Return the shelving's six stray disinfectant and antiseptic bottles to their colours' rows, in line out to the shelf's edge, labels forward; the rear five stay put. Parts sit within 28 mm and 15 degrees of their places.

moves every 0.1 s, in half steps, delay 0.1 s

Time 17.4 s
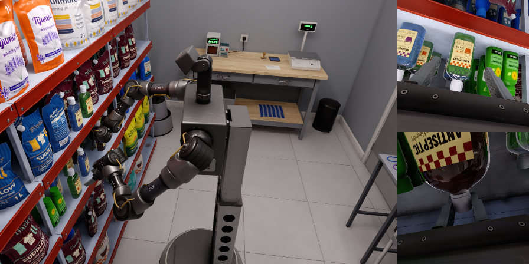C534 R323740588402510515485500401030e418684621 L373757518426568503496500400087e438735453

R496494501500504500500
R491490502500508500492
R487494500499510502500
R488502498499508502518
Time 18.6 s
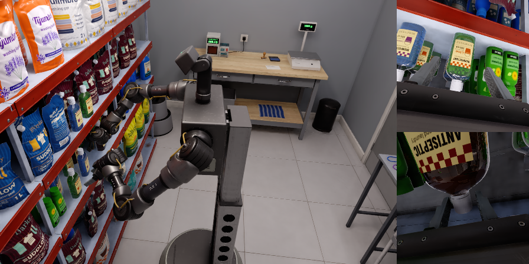C534 R321741588403510521479500402048e418688619 L373757518426568503496500400087e438735453

R525494495 L476510503500502500500
R551488490 L453522505500504500500
R572482488 L432528498
R581482487500500500539 L430532498500502500500
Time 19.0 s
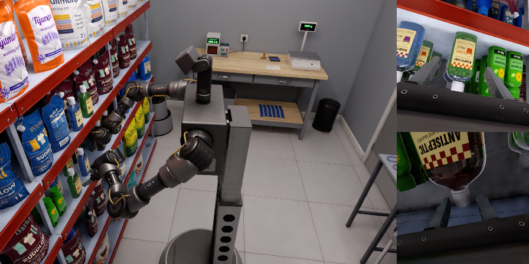C534 R326739587403510521479500402048e418685621 L368760519426567504495500400087e431727450

R581484487 L438524498
R576488491e487440480 L452516500
R575490493e489432474 L460512503
R584484492e493442481 L466510502
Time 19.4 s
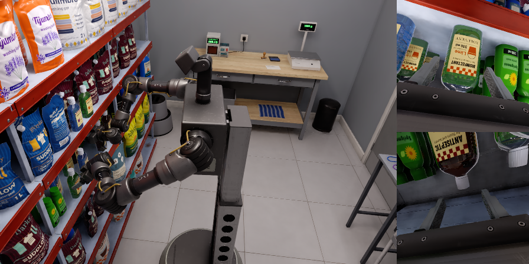C534 R342737585403510521479500402077e416675620 L355765519426567504494500400087e423716448

R599484490e499470502 L470508502500500500477
R602490487501500496500e505496518 L483506501
R593496484500496494500e509516532 Le499500502
R569510479500492485500e512524537 L499498502
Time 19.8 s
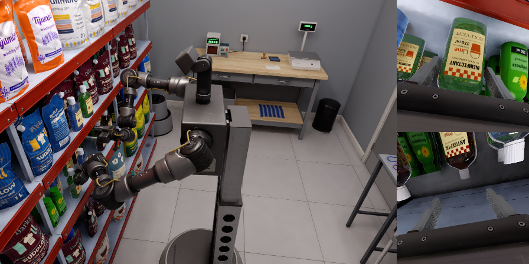C534 R364734582403512520480501402087e416668621 L349767519426568504494499400078e422713451

R541524475501486477500e518526543 L500498500
R517538472501484469500e518524545
R504542472500482466500e521528550
R501544469498480466500
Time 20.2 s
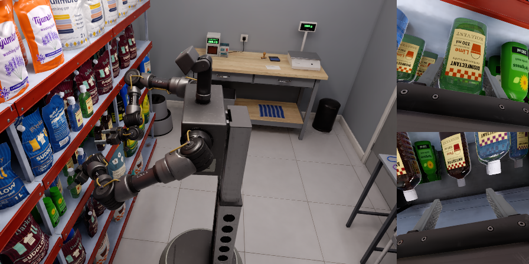C534 R371740577405529511490504401087e420673630 L349767519426568504494500400071e422713451

R500542466497480468500 L500498500502500501490
R498538470498482470500
R499532477500484473500e556622537
R498530479501484475500e538592507
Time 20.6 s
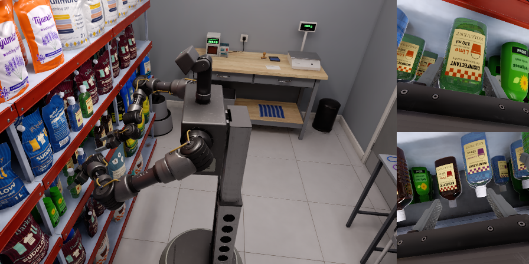C534 R371749570413550499504503400087e432697642 L349767519426568504494500400071e422714451

R497534474500482473500e522568488
R501540475498482470500e510542482
R504530480499486475500e496516480
R504522487499490481500
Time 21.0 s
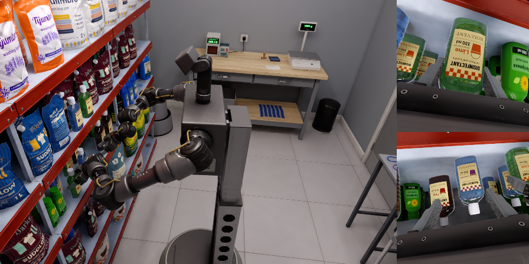C534 R371756566426566488517501401087e434706639 L349767519426568505494500400071e422713451

hold
R501502498
hold
hold
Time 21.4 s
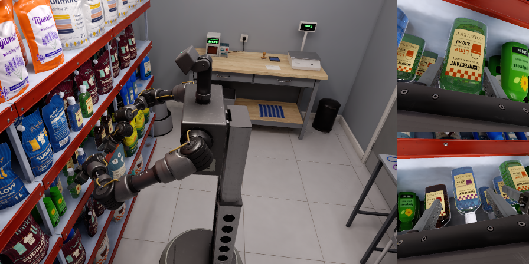C534 R371758564430570486520500402087e433706639 L349767519426567504494500400071e422713451

hold
hold
L502498501
hold
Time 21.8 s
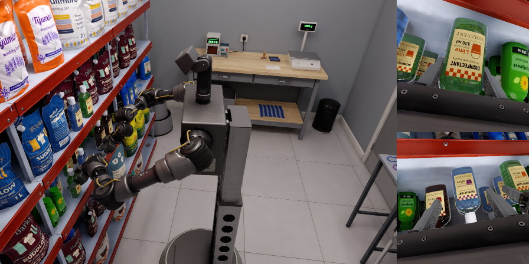C534 R371758564430570486520500402087e433706638 L349767519426567504494500400071e422713451

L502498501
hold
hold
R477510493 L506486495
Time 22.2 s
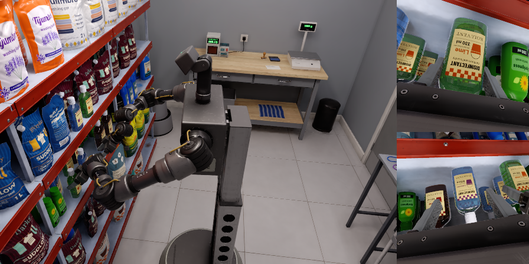C534 R371758564430570486520500402087e433706638 L349767519426567504494500400071e422713451

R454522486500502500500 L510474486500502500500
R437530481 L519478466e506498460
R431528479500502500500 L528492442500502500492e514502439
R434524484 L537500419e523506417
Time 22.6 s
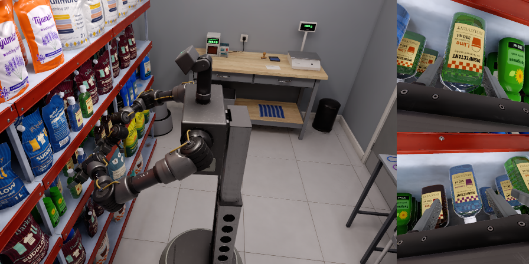C534 R361763562430570487518500402087e430708632 L352763515426567505493500400074e423714443

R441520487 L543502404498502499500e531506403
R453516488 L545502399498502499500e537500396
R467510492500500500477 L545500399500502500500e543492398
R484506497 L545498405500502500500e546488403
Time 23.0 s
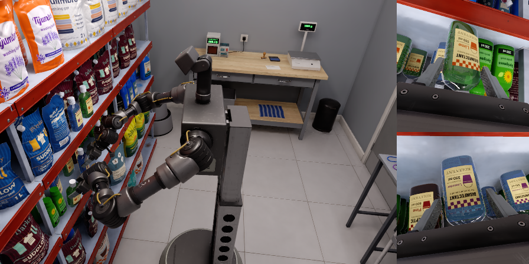C534 R350767559430570487518500402087e428708627 L359763498426567506492500400073e428714428

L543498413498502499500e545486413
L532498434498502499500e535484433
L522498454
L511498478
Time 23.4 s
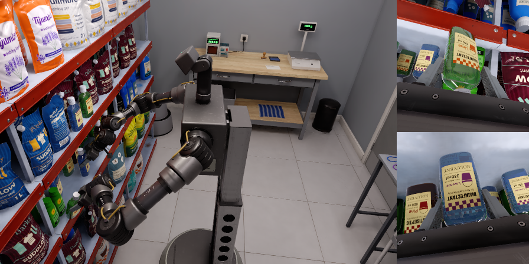C534 R348767559430571487518500402071e427708626 L368763480427568507490500401073e437711410

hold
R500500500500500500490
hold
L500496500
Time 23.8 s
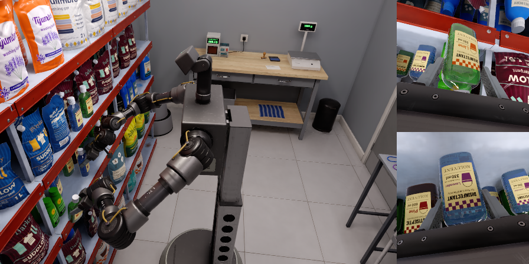C534 R348767559430571487518500402071e427707626 L369763477427568507490500401073e439710407

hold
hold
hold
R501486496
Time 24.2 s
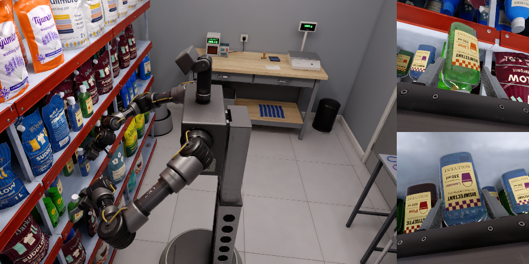C534 R348767559430571487518500402070e427708626 L369763477427568507490500401073e439710407

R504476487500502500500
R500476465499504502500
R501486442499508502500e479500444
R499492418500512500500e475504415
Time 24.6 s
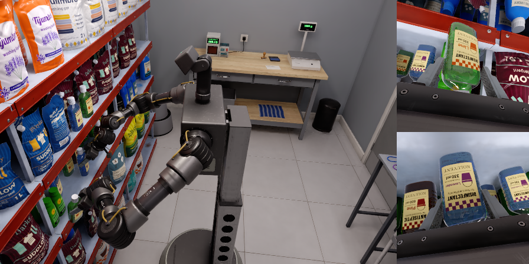C534 R348765556430571488517500401070e426707623 L369763478427568507490500401073e439710407

R498492401500514500500e477510395
R497496397500514500500e483512390
R498496408499512502500e489506398
R500494429499508502500
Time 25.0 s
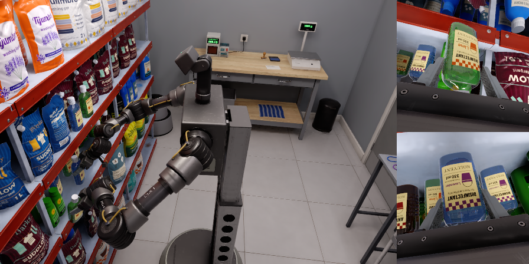C534 R348764537430571495508500400070e421709603 L369764477427568507490500401073e439711407

R502494452499506502500
R502496478500504500500
hold
hold
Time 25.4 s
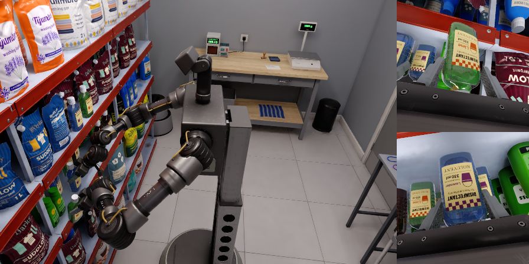C534 R347764526429570498502500400070e421709590 L369763477427568507490500401073e439711407

hold
hold
hold
R504496501
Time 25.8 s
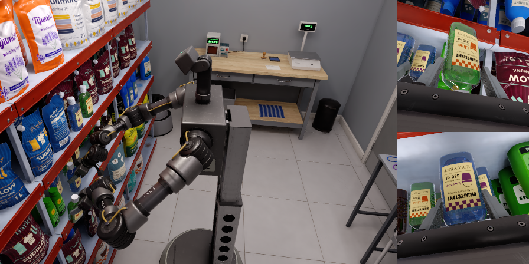C534 R347764526429571498502500400070e421709590 L369763477427568507490500401073e439711407

hold
hold
R502496501
hold
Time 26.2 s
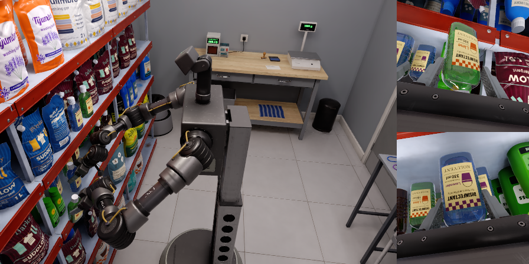C534 R348764526429571498502500400070e421709590 L369763477427568507490500401073e439711407

hold
R483498501499496502500
R466500502499494502500
R459504504
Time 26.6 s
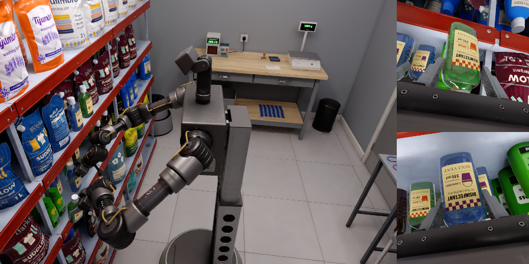C534 R347764526429571498503500400070e421709590 L369763477427568507490500401073e439711407

R467510505
R480514504
R491512502500500500513
R500506500
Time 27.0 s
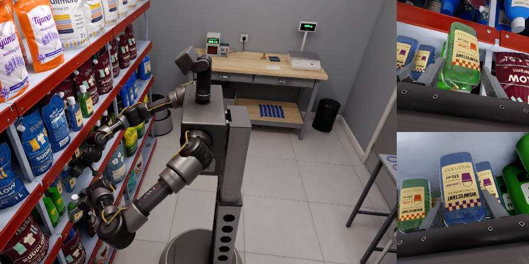C534 R339766527429570496505500400070e420707588 L369764477427568507490500401073e439711407

hold
R502500501
hold
hold
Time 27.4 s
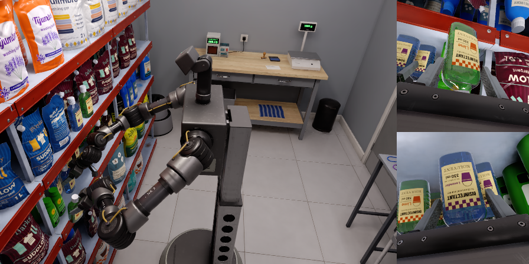C534 R339767527429570496505500400083e420707587 L369763477427568507490500401073e439710407

hold
hold
R529492502
R558486503e506512537
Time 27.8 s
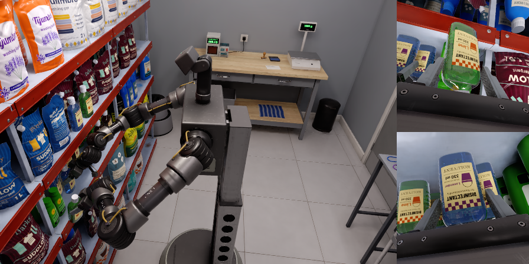C534 R339767526429570496505500400083e420707587 L369763477427568507490500401073e439711407

R579482503e511522541
R590478500500500500504e517534532
R604474495e528554517
R606468494
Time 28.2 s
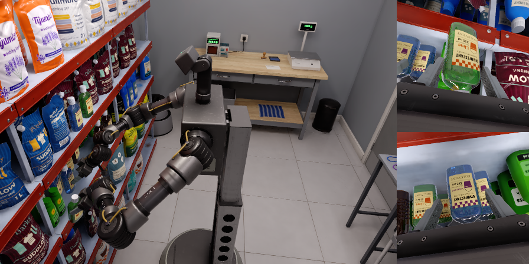C534 R356763527429570496506500400084e424715595 L369763478427568507490500401073e439710407

R590458506501502502500e564602475
R569446521500504506500e597624456
R542434548501506511500e609618455
R524424574501510511500e597592470
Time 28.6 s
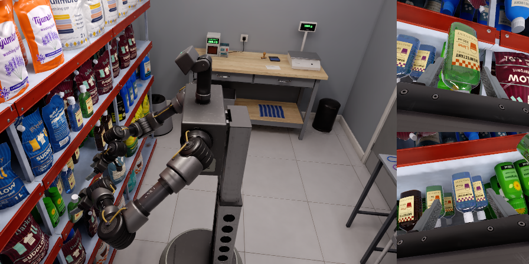C534 R372755527428569496506500400087e436731591 L369763477427568507490500401073e439710407

R510414584502510513500e570558483
R506412583502510513500e549534481
R506410585502510513500
R506410583500510513500
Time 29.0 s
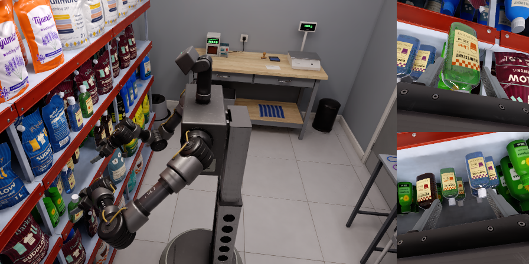C534 R375739543422563500500500400087e452746585 L369763478427568507490500401073e439711407

R506412583500510513500
R506410583502510513500
R506410583502510513500
R506412583502510513500
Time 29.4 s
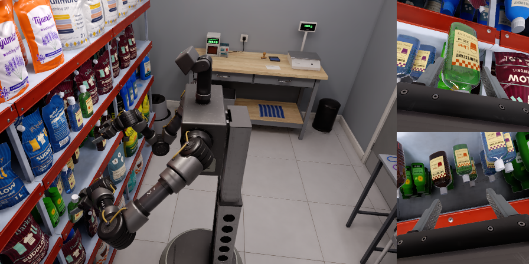C534 R377718562417555506493501400087e455747577 L369763477427568507490500401073e439711407

R508414579500508513500e475484505
R507418573500508513500e470480510
R505434560501506511500
R502456542500506508500
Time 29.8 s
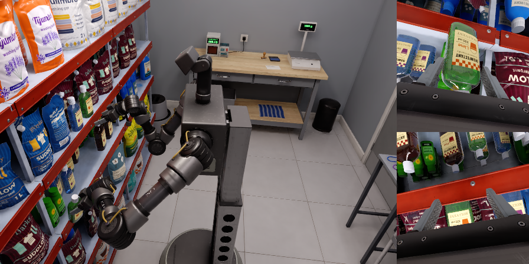C534 R378703576413549510488500401087e451744576 L369763477427568507490500401073e439710407

R501476523501504504500
R502490509
hold
hold
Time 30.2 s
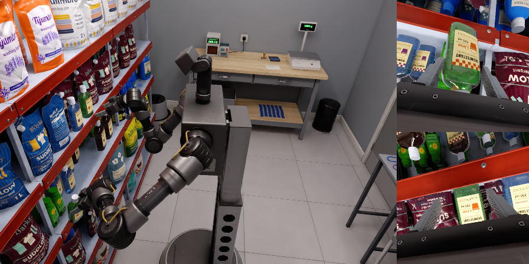C534 R378697582412546512486500401087e448742576 L369763477427568507490500401073e439710407

hold
R502496501 L502494501
R502484501e501484498 L502482501e501482496
R500468500e502468499 L500464500e501464496
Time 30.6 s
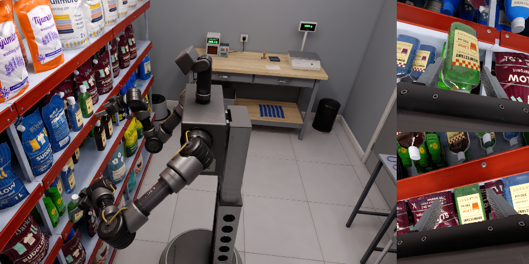C534 R378697582412546513486500401087e448742577 L369763477427568507490500401073e439710407

R502452499e500454500 L500448500e501452498
R504446501e495450496 L504442501e499452498
R502444501e493450496 L503442503e499452498
R500450500e497452497 L501448502e501454498
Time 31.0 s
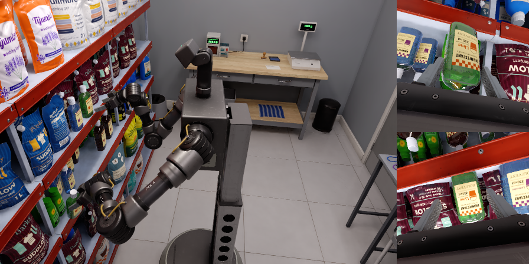C534 R378688582412546513486500401087e448733576 L369754477427568507490500401073e439702407

R500456500e500456500 L500454500e501454498
R502464501e507462504 L502462501e503456497
R502480501e510478507 L502478501501500502500e506470495
R502494501
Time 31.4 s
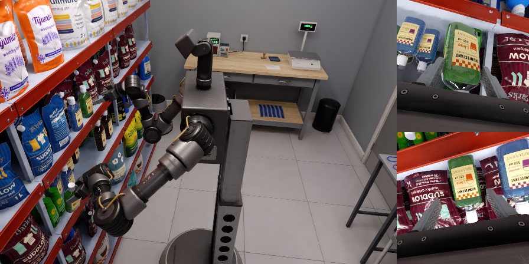C534 R378678582412546513486500401087e448723576 L369744478427568507490500401073e439691407

hold
hold
hold
hold
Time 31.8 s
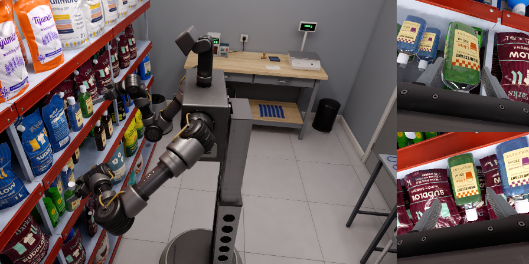C534 R378678582412546513486500401087e448723577 L369744478426567508490500401073e439691406

R493500494499504496500
R483504489498508491500
R458512494497506489500
R438518504497502489500
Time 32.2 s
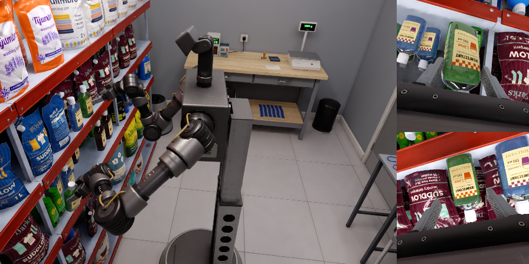C534 R376678580414549515483500401087e446721577 L369744478426567508490500401073e439691406

R432518511498500491500
R439516515499500496500
R455512512499500498500
R467506507
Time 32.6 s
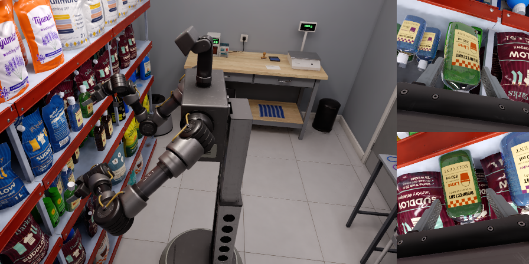C534 R362683582418554515482500402087e440716586 L369744478426567508490500401073e439691406

R482502503
hold
hold
R502498501500500500477
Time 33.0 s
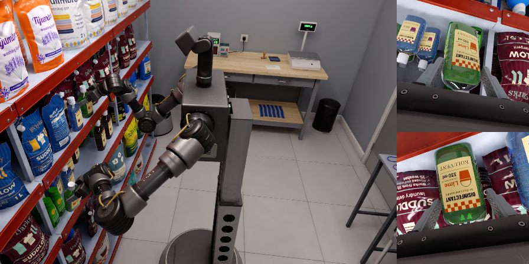C534 R358683583418555515482500402087e439716588 L369744477426567508490500401073e439691406

hold
hold
hold
hold
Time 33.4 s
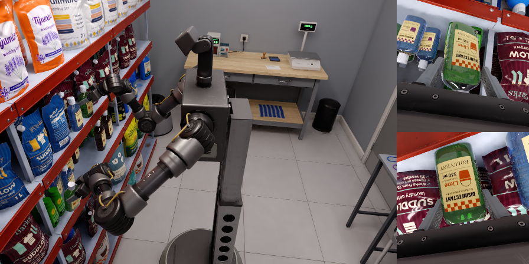C534 R358683583418555515482500402072e439715588 L369744478426567508490500401073e439691406

hold
hold
R502500501500500500490
hold
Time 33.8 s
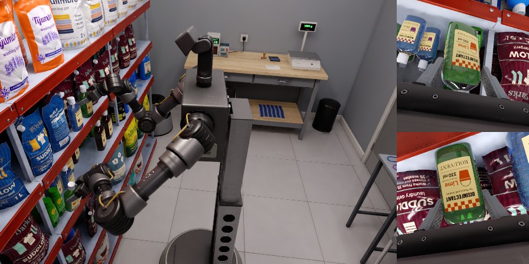C534 R358683583418555515482500402071e439715588 L369744478426567508490500401073e439691406

hold
hold
hold
hold
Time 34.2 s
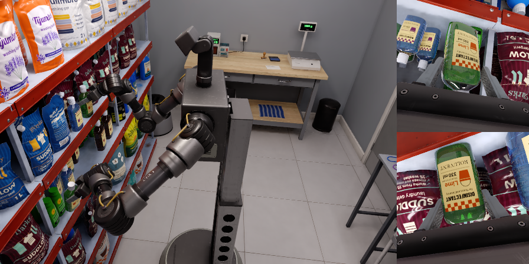C534 R358683583418555515482500402071e439716588 L369744478426567508490500401073e439691406

R509488498 L504510520497502495500
R520476496 L510524545493502489500
R542476492501500502500e508504459 L512538570490502484500
R564486490500500506500e525520457 L515544584489502480500
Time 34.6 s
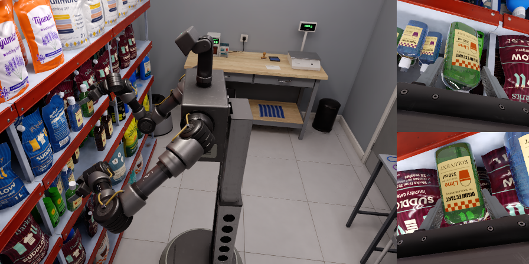C534 R360681582418555515482500402070e438715585 L370747481429570507489498401073e437693411

R581492487501500511500e540532464 L517544584487502480500
R588496485502500513500 L517540576489502482500
R573512480503500511500 L514532558491500487500
R547532474502498507500 L511522539495500490500e485504558
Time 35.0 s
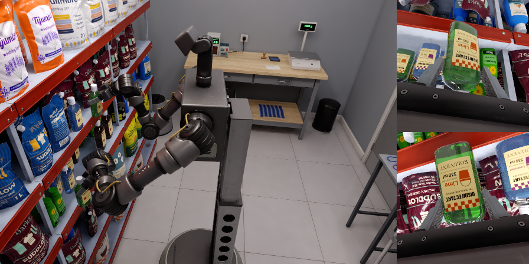C534 R377680579414549516482500402071e448723577 L373757500441581501487491401072e428701438

R519560470 L505508518e491498529
R503584468500498500500
R496598465499496498500 L500498500
R494602463499496496500
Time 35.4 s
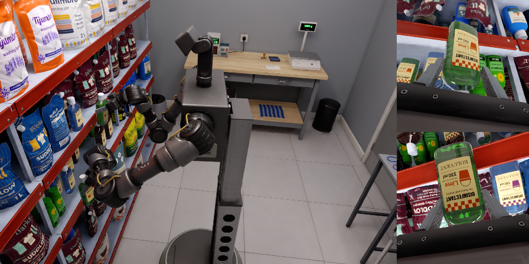C534 R380694573413547515483500402071e457730587 L373760503444583499486490401072e427701442

R495604461499496496500e502500590
R495602461499496496500e479476613
R495606461499496496500e460454613
R494608463499496496500e440434597
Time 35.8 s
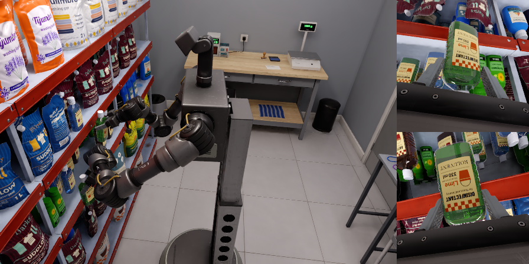C534 R379715565414549513485500401071e453726609 L374759503443582499486490401072e427701442

R494608463500496494500e427424564
R494604463500496494500e419416528 L502498499500500500500
R496596465499498496500e415412498
R496586472499498496500e415406477
